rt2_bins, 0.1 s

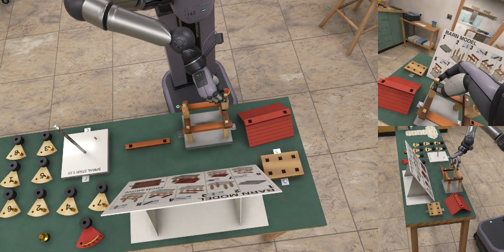R 526 -42 210, 14 51 -85, 97 -25 1, 0, tips 13 30 104, 14 47 106, 6 38 53, -8 37 47. Base. Camera 946 -204 958, -44 5 -90, 29 95 -9

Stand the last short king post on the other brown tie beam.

0 128 128 126 128 126 129 255 128 128 128 128 128 128 128 128 128 128 128 128 128 128 128
